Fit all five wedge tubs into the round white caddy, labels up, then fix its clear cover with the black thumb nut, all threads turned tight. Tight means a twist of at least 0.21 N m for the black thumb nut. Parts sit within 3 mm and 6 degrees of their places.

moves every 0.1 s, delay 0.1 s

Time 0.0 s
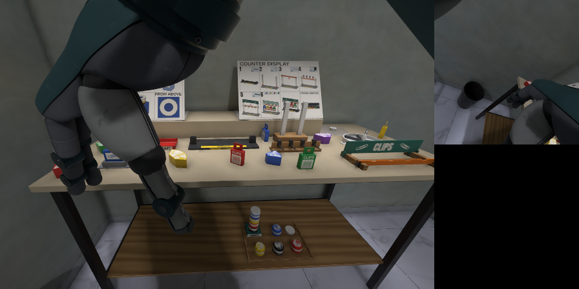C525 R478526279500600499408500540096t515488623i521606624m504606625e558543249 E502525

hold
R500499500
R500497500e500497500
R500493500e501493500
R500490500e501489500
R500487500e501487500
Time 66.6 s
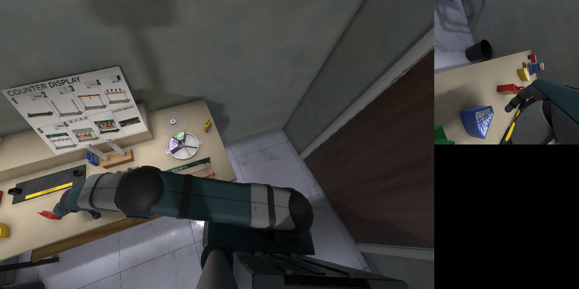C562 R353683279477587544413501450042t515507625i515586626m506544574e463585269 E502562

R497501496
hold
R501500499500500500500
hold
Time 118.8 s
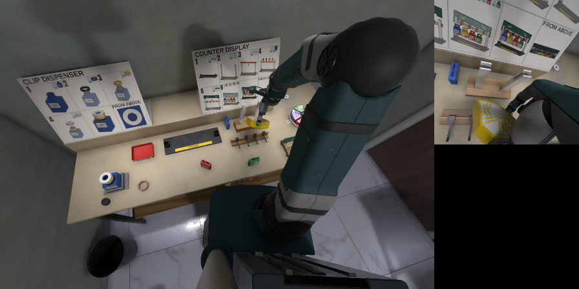C562 R549658368478587457532549581030t515515625i515576626m507545563e546537300 E502562

R559500524505512499500
R558501524506512498500
R558502524508511498500
R558503524509510497500
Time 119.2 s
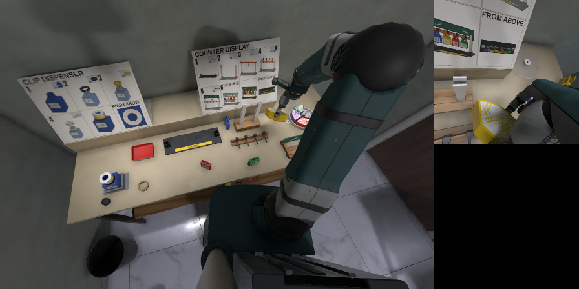C562 R573658379472591468548542577030t515515625i515576626m507545563e555541306 E502562

R557504523509509496500
R557506523509509496500
R557508523510508495500
R556510523511507494500
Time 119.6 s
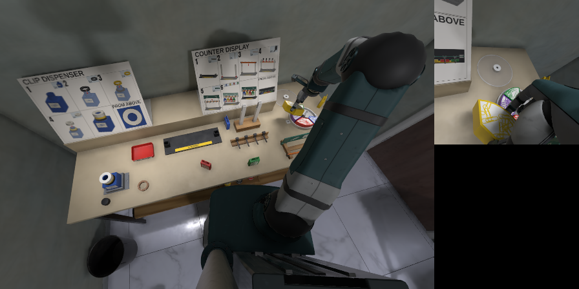C562 R596660389474595483560530574030t515515625i515576626m507545563e564547311 E502562

R555512523511507494500
R554516522511507494500
R552521521511506493500
R548528520510505493500
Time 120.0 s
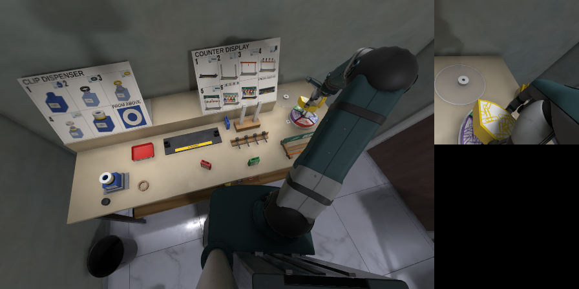C562 R619666400481598500569514571030t515515625i515576626m507545563e574556316 E502562

R542534517509504494500
R528533511506503496500
R514526505504502498500t500511498
R505514501
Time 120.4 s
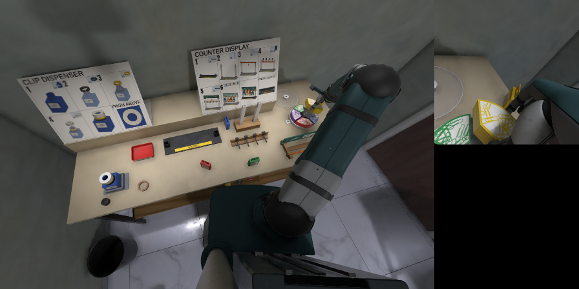C562 R633679407487599510573502568030t515515625i515576626m507545563e583569322 E502562

R502505499501500499500
hold
hold
hold
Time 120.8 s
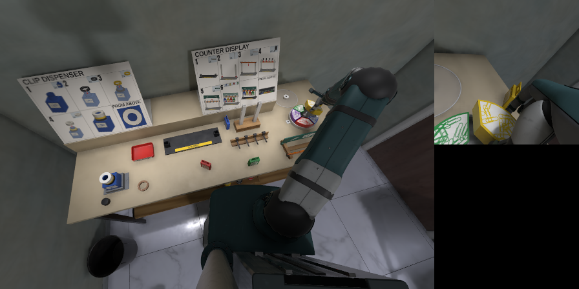C562 R634681407488599512573501568030t514516624i515576626m507545563e584572324 E502562

R500502500
R500504500500501500500
R500505500500501501500
R500506500500501501500
R499506500
